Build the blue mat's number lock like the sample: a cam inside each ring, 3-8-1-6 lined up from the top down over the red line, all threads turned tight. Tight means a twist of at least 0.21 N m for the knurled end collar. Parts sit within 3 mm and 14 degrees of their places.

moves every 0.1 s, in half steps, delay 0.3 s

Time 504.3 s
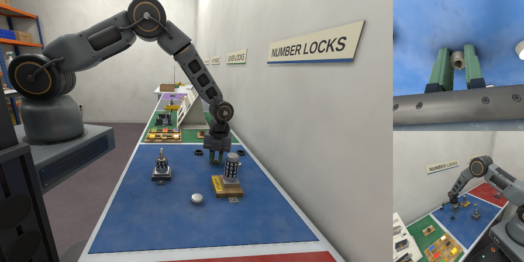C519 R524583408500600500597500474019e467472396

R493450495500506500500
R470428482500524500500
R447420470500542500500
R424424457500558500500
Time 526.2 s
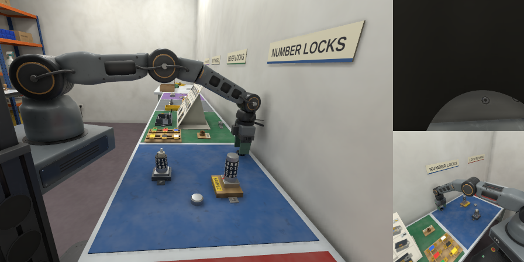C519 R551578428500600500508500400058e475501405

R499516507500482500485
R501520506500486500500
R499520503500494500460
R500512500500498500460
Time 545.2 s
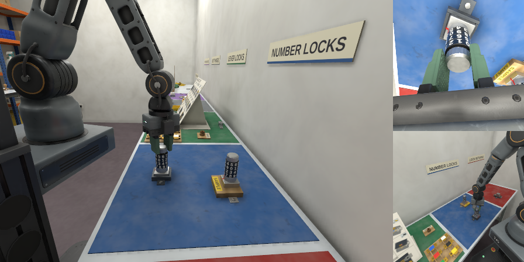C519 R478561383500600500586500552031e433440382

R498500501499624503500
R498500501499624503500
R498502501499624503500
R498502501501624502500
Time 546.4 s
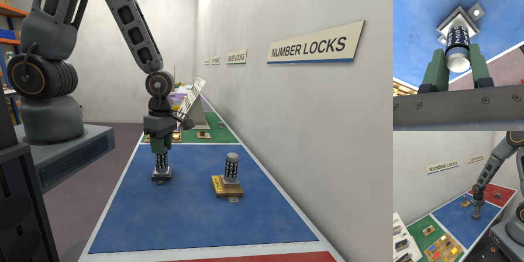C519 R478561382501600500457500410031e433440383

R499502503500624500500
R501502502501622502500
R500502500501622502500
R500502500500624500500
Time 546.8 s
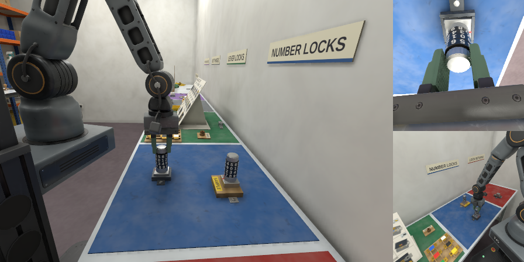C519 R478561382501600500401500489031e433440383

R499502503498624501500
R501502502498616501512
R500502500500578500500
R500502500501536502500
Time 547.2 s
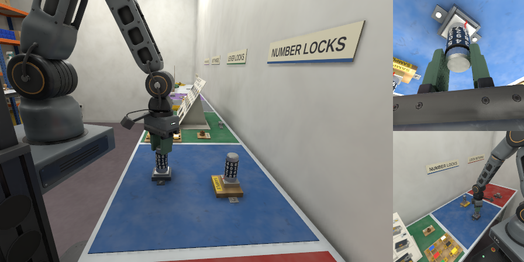C519 R478562382500600500429500570031e433440382

R500502500501510502500
R501500502
hold
hold
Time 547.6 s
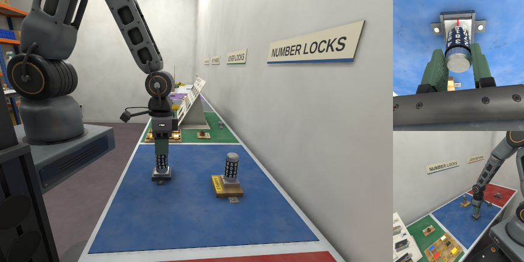C519 R478562382500600500479500598038e433440382

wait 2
R500500500500450500500
R500500500500400500500
R500500500502380499500
R500500500502378499500
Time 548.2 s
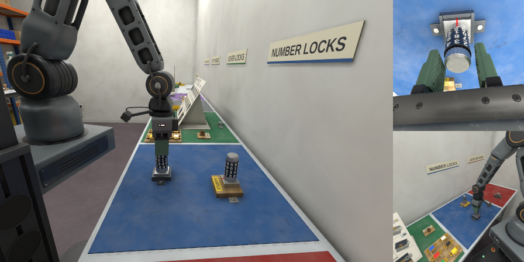C519 R478562383500600500476500597043e434440383

R499498498502376499500
R500498500500376500500
R500500500500376500500
R500500500500378500500
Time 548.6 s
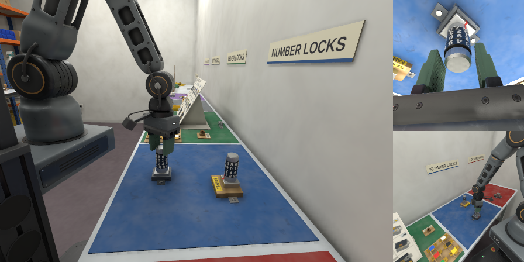C519 R478562383500600500411500545043e434440383

R500500500502376499500
R500500500502376499500
R500500500500378500500
R500500500500376500500
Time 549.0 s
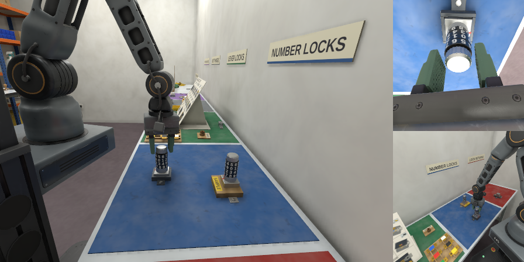C519 R478562383500600500409500459043e433440383

R500498500501378502500
R502498499500376500500
R502500499500376500500
R500500500502376499500
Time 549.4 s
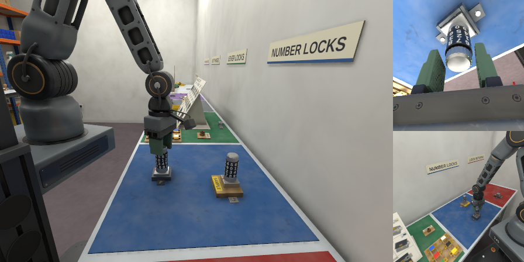C519 R478562383500600500475500403043e433440383

R500500500502378499500
R500500500500378500500
R500500500500378500500
R500500500500376500500
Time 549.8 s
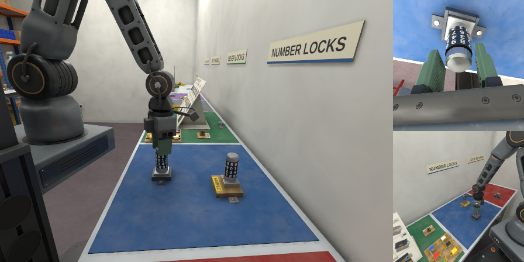C519 R478561382500600500560500420043e433440382

R500500500500376500500
R498498501500378500500
R500498500502376499500
R500500500502378499500
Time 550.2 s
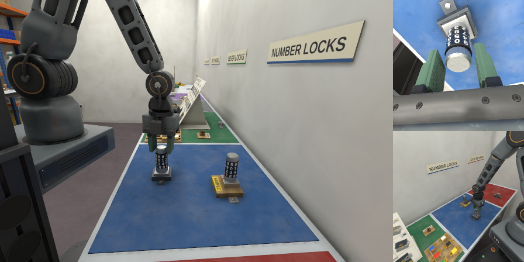C519 R478561382500600500599500485043e433440382

R500500500500378500500
R500500500500384500460
R500500500500422500460
R500500500500464500460
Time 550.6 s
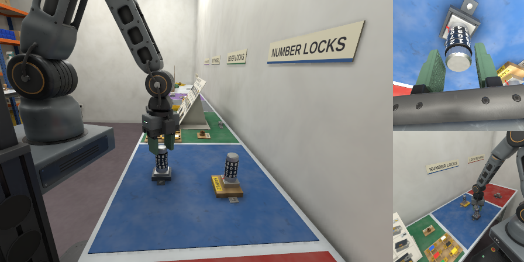C519 R478561382500600500566500575043e433440382

hold
R500500500500498500460
hold
hold
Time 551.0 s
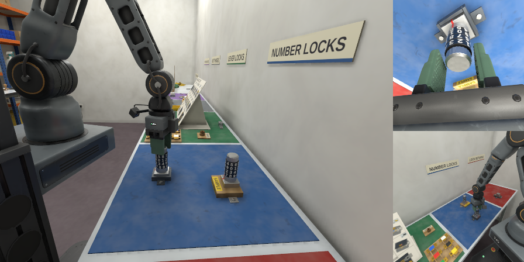C519 R478561383500600500524500597036e433440383

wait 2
R500500500500550500500
R500500500500600500500
R500500500498622501500
R500500500498622501500
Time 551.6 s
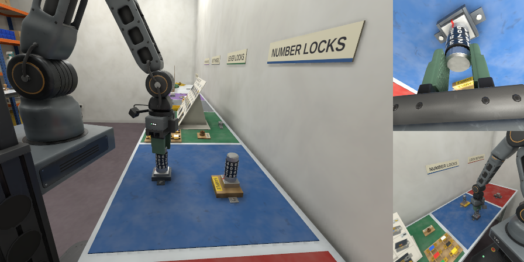C519 R478561382500600500524500597031e433440383

R500500500498622501500
R500500500498624501500
R500500500498624501500
R500500500498624501500
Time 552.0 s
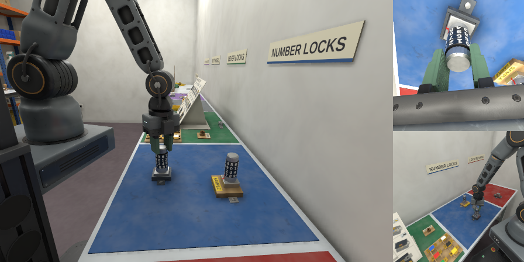C519 R478561383500600500586500551031e433440382

R500500500498624501500
R498500501499622503500
R498500501501624502500
R498500501500624500500
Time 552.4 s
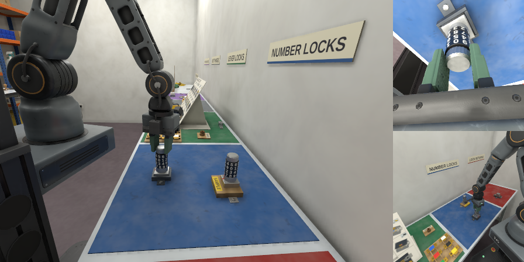C519 R478561383500600500594500466031e433440383

R498500501500624500500
R500500500501624502500
R500500500501624502500
R498500501501624502500
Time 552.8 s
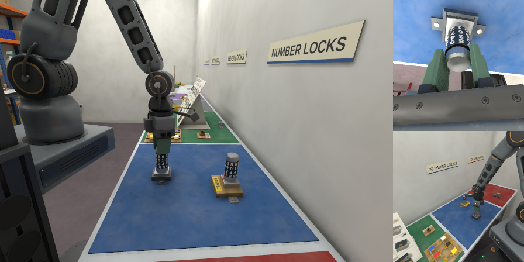C519 R478561382501600500532499405031e433440383

R498500501500624500500
R498500501500624500500
R500500500500622500500
R500500500500624500500
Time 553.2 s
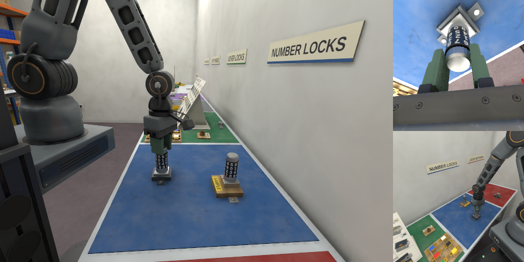C519 R478561382500600500447500415031e433440382

R500500500498622501500
R500500500498624501500
R500500500498622501500
R500500500500622500500
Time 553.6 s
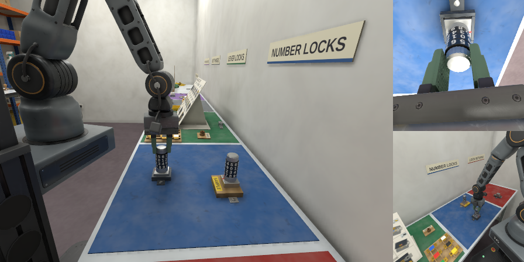C519 R478561382500600500401500488031e433440382

R498500501500624500500
R500500500498616501512
R501500502499578503500
R501500502501536502500
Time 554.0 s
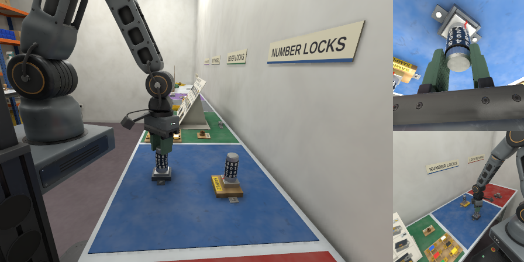C519 R478562382500600500428500570031e433440382

hold
R500500500500502500500
hold
hold
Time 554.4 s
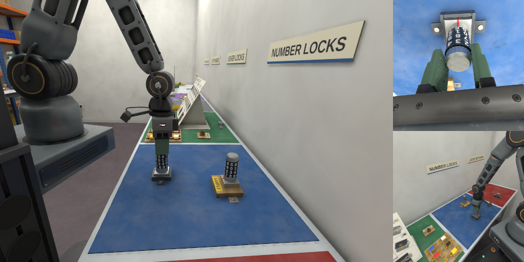C519 R478562383500600500478500598038e433440383

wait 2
R500500500500450500500
R500500500502402499500
R500500500502380499500
R500500500500376500500
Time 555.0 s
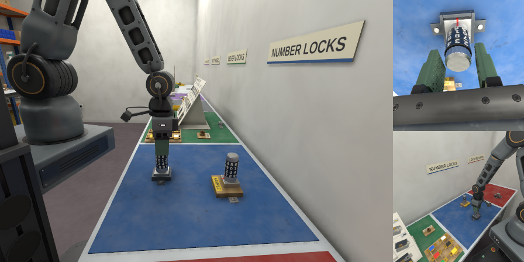C519 R478562383500600500479500598043e434440383

R500500500500376500500
R500500500502378499500
R500500500502378499500
R500498500500378500500
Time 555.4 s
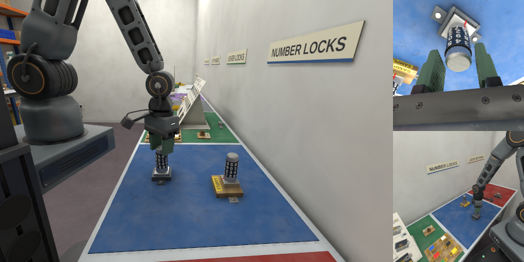C519 R478562383500600500416500554043e433440383

R500498500500376500500
R500500500500376500500
R500500500500376500500
R500500500501376502500
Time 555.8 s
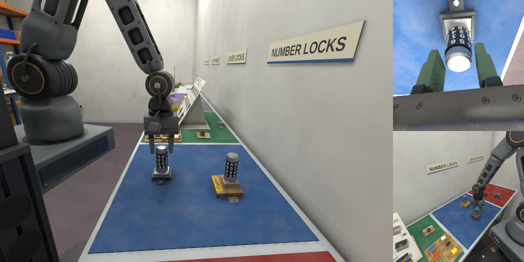C519 R478562383500600500405500469043e433440383

R500500500503376501500
R500500500502378499500
R500500500500378500500
R500500500500376500500
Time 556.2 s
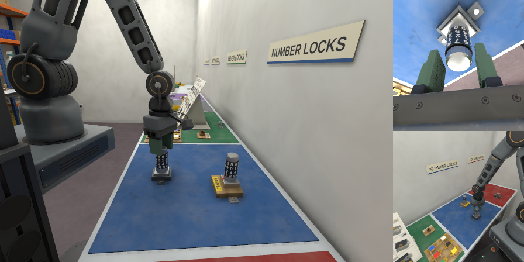C519 R478561383500600500465500406043e433440383

R500500500500376500500
R500500500502378499500
R500498500502376499500
R500498500500376500500
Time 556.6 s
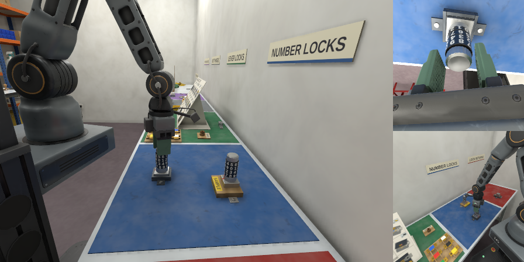C519 R478561383500600500550500414043e433440383

R500500500500376500500
R500500500500378500500
R500500500502378499500
R500500500502376499500
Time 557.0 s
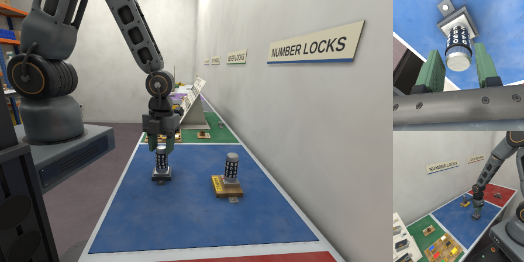C519 R478561382500600500599500485043e433440383

R500500500500376500500
R500498500500384500460
R500498500500422500460
R500500500500466500460
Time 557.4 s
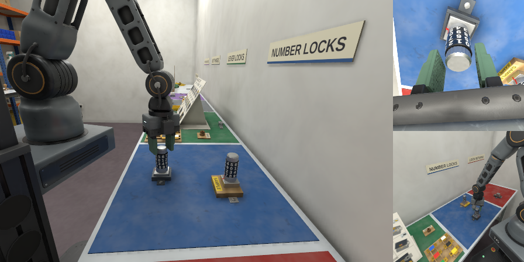C519 R478561383500600500574500567043e433440382

R500500500500490500460
R500500500500498500467
hold
hold
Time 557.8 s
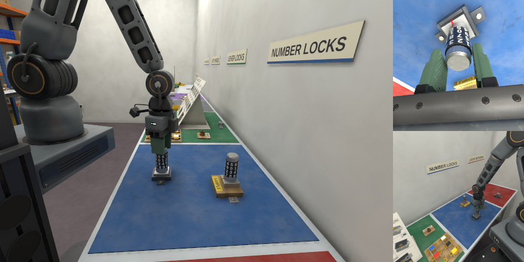C519 R478561382500600500525500597033e433440383

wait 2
R500500500500550500500
R500500500500600500500
R500500500500622500500
R500500500498622501500
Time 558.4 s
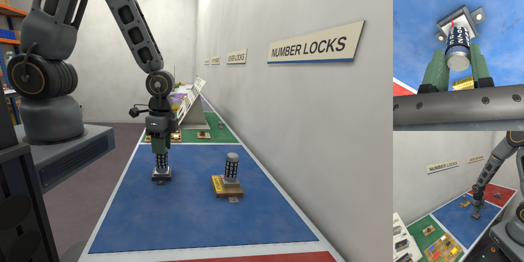C519 R478561382500600500524500597031e433440383

R500500500498624501500
R498500501498622501500
R498500501498622501500
R498500501498624501500
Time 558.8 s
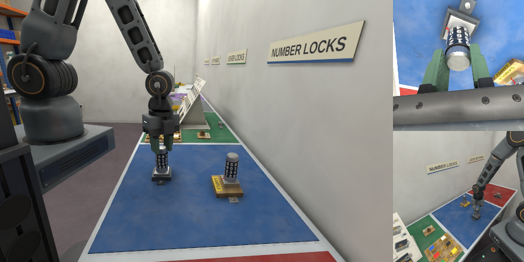C519 R478561383500600500586500551031e433440382

R500500500501624502500
R500500500501624502500
R498500501501622502500
R498500501499622503500
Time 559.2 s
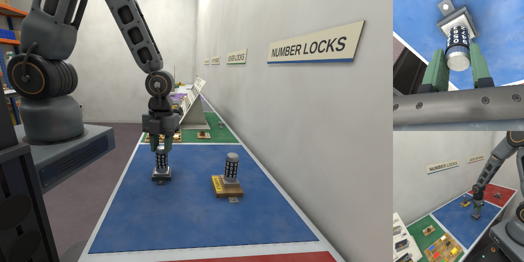C519 R478561383501600500597499477031e433440383

R498500501501624502500
R498500501500624500500
R500500500500624500500
R500502500501624502500
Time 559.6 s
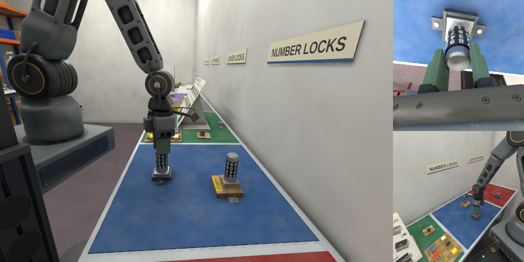C519 R478561382500600500533500406031e433440383

R500502500500622500500
R500502500498624501500
R500502500498624501500
R498502501498624501500
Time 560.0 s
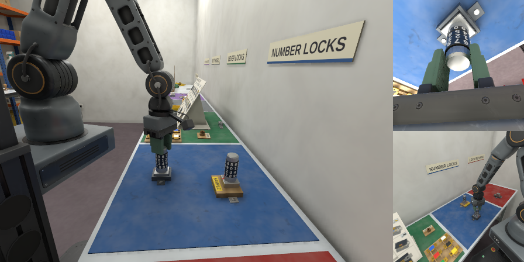C519 R478561382500600500456500410031e433440382

R498502501498622501500
R498502501498622501500
R500502500498622501500
R500502500501624502500
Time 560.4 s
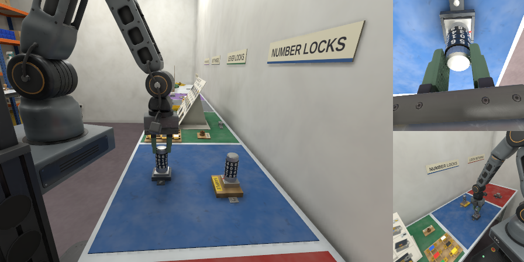C519 R478561382500600500401500489031e433440382

R500502500501624502500
R500502500500616500512
R499502503498578501500
R500502500501536502500
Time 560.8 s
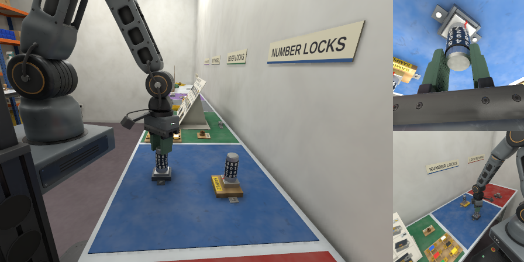C519 R478561382500600500421500561031e433440382

R500502500
R500500500500502500500
hold
hold
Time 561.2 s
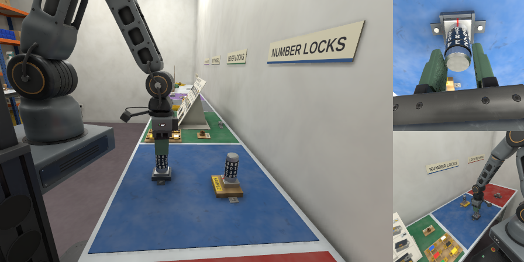C519 R478562383500600500479500598042e433440383

hold
hold
R500498500500450500500
R500498500500400500500
R500500500502378499500
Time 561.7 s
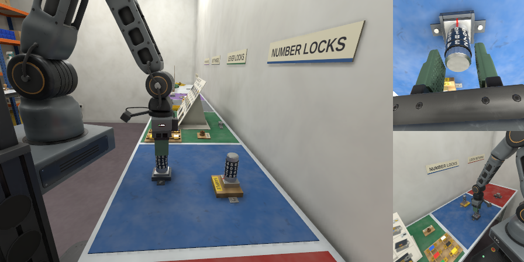C519 R478562383500600500480500598043e434440383

R500500500502378499500
R500500500500378500500
R500500500500376500500
R500500500500376500500
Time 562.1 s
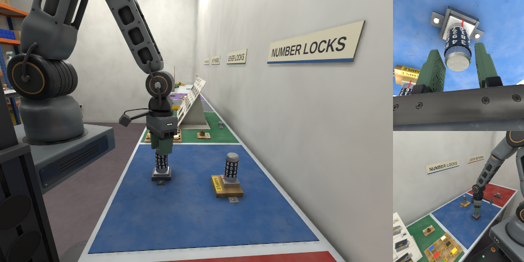C519 R478562383500600500430500572043e433440383

R502500499502376499500
R500498500503376501500
R500500500501376502500
R500500500500376500500
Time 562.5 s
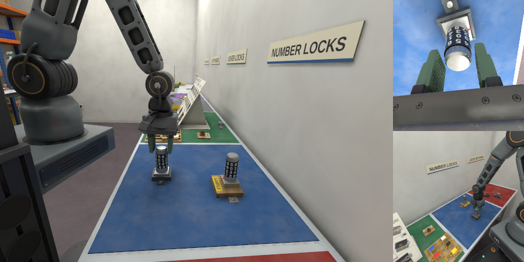C519 R478562383500600500400500491043e433440383

R500500500500376500500
R500498500502378499500
R500500500502378499500
R500500500500376500500
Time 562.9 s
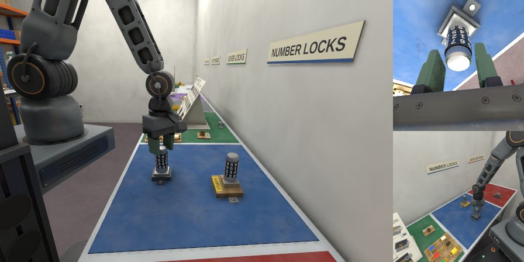C519 R478562383500600500445500417043e433440383

R500500500500376500500
R501500502502378499500
R500500500502378499500
R500500500500378500500
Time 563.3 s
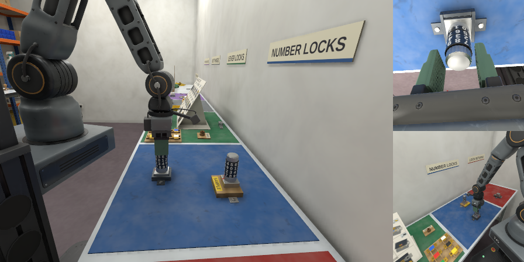C519 R478561382500600500530500405043e433440383

R500498500500376500500
R500498500500376500500
R500500500502378499500
R500500500502378499500
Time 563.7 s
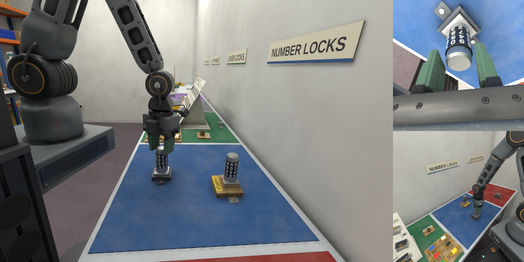C519 R478561383500600500593500463043e433440383

R500500500500376500500
R500500500500376500500
R500500500500384500460
R500500500502424499460
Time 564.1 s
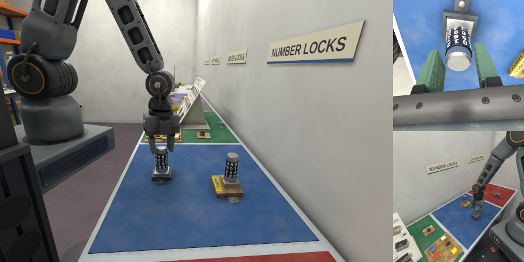C519 R478561383500600500587500549043e433440382

R500498500502464499460
R500500500500490500500
R500500500500498500463
hold
